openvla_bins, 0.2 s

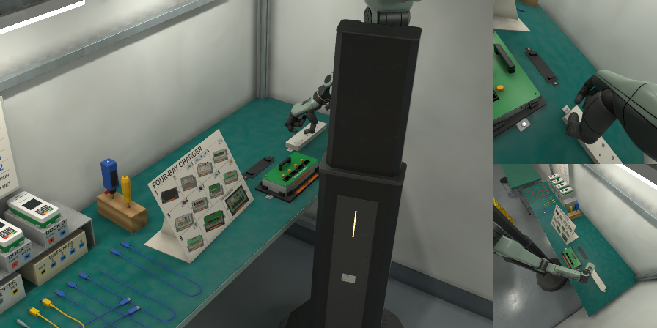R 225 -127 2726, -1 86 51, -98 -12 18, 12, tips 22 34 129, 24 78 131, 8 53 89, -14 48 80. Base. Camera 1428, 0 -85 -53

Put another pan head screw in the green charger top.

140 106 165 128 172 155 27 128 128 128 128 128 128 128 128 128 128 128 128 128 128 128
